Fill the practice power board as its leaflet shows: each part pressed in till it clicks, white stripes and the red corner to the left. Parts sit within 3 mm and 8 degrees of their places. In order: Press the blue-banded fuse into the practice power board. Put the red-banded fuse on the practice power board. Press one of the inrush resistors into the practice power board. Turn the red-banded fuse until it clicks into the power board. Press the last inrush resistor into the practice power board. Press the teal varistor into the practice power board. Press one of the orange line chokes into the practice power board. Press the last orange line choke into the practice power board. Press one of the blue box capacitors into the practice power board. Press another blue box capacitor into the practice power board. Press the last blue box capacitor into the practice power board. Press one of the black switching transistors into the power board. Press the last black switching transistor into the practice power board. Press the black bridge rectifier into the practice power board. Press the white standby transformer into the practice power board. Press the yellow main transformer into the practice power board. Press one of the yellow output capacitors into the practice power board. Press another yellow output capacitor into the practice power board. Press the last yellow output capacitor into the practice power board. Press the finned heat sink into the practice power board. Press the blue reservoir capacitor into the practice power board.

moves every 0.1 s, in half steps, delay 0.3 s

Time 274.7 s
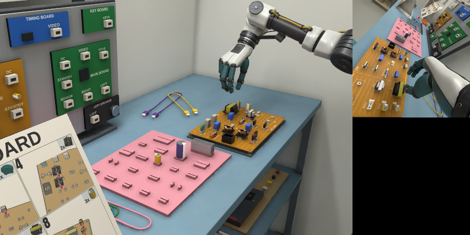C523 R549589532497600499422497438028t515525624i524568625m506568625r490540566l479539559e627551497

R452496430500540500500
R456498428500540500500
R458500425500540500500
R461500425502540501500
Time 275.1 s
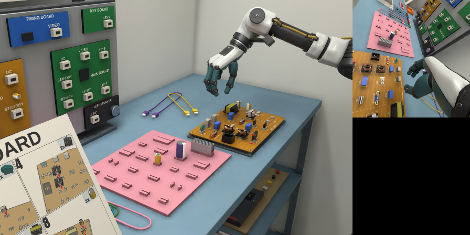C523 R537588519497600499408497462028t515525624i524568625m506568625r490540566l479539559e629557494

R464504419500540500500
R468508420501538498500
R473518427501536498500
R481526439500530500500
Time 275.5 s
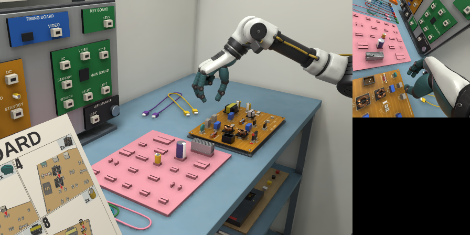C523 R528589503497600500400497493028t515525624i524568625m506568625r490540566l479539559e625570485

R493520462500518500500
R499508486
R501498498
hold
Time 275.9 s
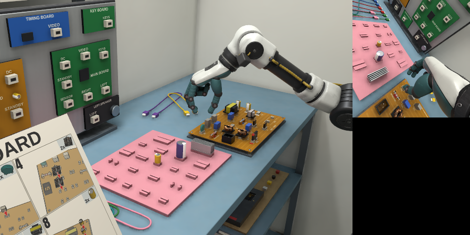C523 R524594491498600501401498513028t515525624i524568625m506568625r490540566l479539559e617583469

hold
hold
hold
R500498500
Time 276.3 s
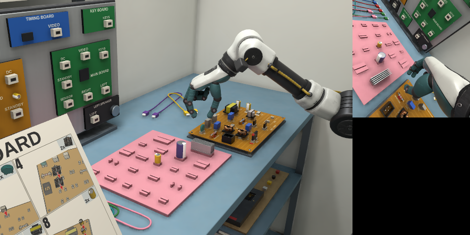C523 R523594491498600501401498513028t515525624i524568625m506568625r490540566l479539559e617583468

hold
hold
hold
hold
hold
